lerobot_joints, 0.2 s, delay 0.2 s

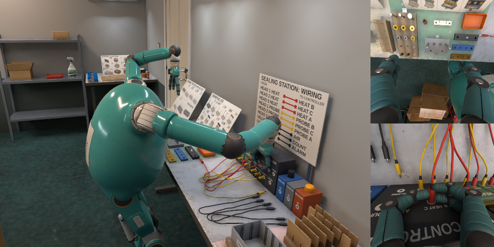R joints 71 59 -52 81 90 -88 -62, 534 -258 95, -4 21 -98, -9 97 21, 5, tips 0 -13 129, 12 9 131, -12 10 131. L joints 94 110 -53 124 -58 103 -46, 300 360 337, 0 0 -100, 0 -100 0, 126, tips 0 75 145, 12 -74 147, -12 -74 147. Torso joints 468. Base. Camera -165 -1268 733, 29 89 -34, 95 -31 1
{"right_j1.pos": 71.1, "right_j2.pos": 59.1, "right_j3.pos": -51.8, "right_j4.pos": 80.5, "right_j5.pos": 90.4, "right_j6.pos": -88.0, "right_j7.pos": -61.7, "right_grip.pos": 4, "right_thumb_x.pos": 0.0, "right_thumb_y.pos": -13.0, "right_thumb_z.pos": 129.4, "right_index_x.pos": 11.5, "right_index_y.pos": 8.8, "right_index_z.pos": 131.5, "right_middle_x.pos": -11.5, "right_middle_y.pos": 10.0, "right_middle_z.pos": 131.1, "left_j1.pos": 94.1, "left_j2.pos": 109.6, "left_j3.pos": -52.6, "left_j4.pos": 124.1, "left_j5.pos": -58.5, "left_j6.pos": 102.9, "left_j7.pos": -46.4, "left_grip.pos": 100, "left_thumb_x.pos": 0.0, "left_thumb_y.pos": 75.1, "left_thumb_z.pos": 145.4, "left_index_x.pos": 11.5, "left_index_y.pos": -74.0, "left_index_z.pos": 146.6, "left_middle_x.pos": -11.5, "left_middle_y.pos": -74.0, "left_middle_z.pos": 146.6, "t1.pos": 468.0, "forward.pos": 0.0, "left.pos": 0.0, "turn_left.pos": 0.0}

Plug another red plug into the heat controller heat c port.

{"right_j1.pos": 71.2, "right_j2.pos": 58.9, "right_j3.pos": -51.7, "right_j4.pos": 80.1, "right_j5.pos": 90.5, "right_j6.pos": -88.0, "right_j7.pos": -61.9, "right_grip.pos": 19, "right_thumb_x.pos": 0.0, "right_thumb_y.pos": -21.7, "right_thumb_z.pos": 130.4, "right_index_x.pos": 11.5, "right_index_y.pos": 20.6, "right_index_z.pos": 131.1, "right_middle_x.pos": -11.5, "right_middle_y.pos": 20.7, "right_middle_z.pos": 130.5, "left_j1.pos": 94.1, "left_j2.pos": 109.6, "left_j3.pos": -52.6, "left_j4.pos": 124.1, "left_j5.pos": -58.4, "left_j6.pos": 102.9, "left_j7.pos": -46.4, "left_grip.pos": 100, "left_thumb_x.pos": 0.0, "left_thumb_y.pos": 75.1, "left_thumb_z.pos": 145.4, "left_index_x.pos": 11.5, "left_index_y.pos": -74.0, "left_index_z.pos": 146.6, "left_middle_x.pos": -11.5, "left_middle_y.pos": -74.0, "left_middle_z.pos": 146.6, "t1.pos": 467.8, "forward.pos": 0.0, "left.pos": 0.0, "turn_left.pos": 0.0}
